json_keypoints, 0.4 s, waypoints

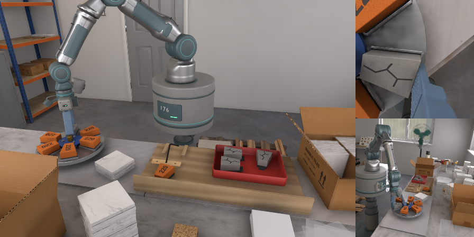R 534 -280 857, 0 0 -100, -67 -74 0, 77. Base. Camera 1157 610 1353, -79 -44 -42, -49 87 -1
{"arm": {"points": [533.8, -281.0, 977.4, 566.2, -244.7, 857.5, 501.2, -316.2, 857.2]}, "base": [0.0, 0.0, 0.000]}

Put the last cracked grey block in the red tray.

{"arm": {"points": [533.4, -280.3, 977.9, 552.8, -259.3, 857.9, 514.5, -301.1, 857.8]}, "base": [0.1, 0.0, 0.000]}
